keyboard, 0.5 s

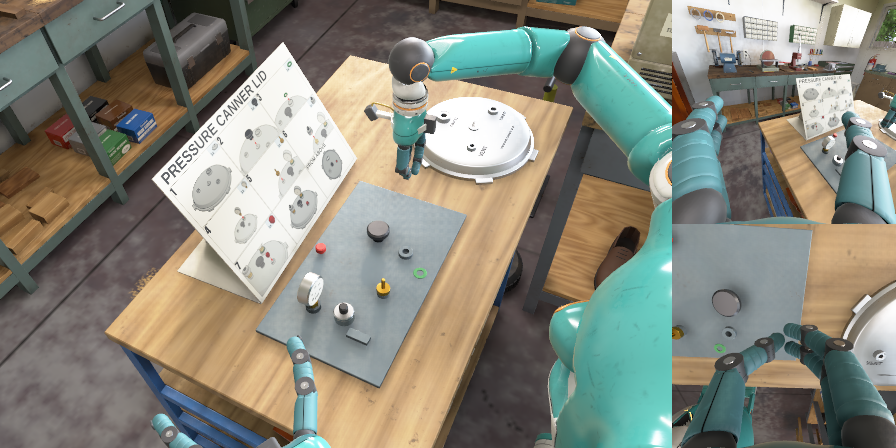R 86 742 787, 1 100 0, 38 -1 93, 0, tips 0 -8 146, 12 8 147, -12 8 147. L -138 528 251, -56 7 83, 83 -2 56, 126, tips 0 75 145, 12 -74 147, -12 -74 147. Base. Camera 1709, -5 75 66, 100 7 0

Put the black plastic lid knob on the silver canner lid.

R> a44 f24 s55 q29 z61 thumb 0 -34 0 index 0 33 0 middle 0 33 0
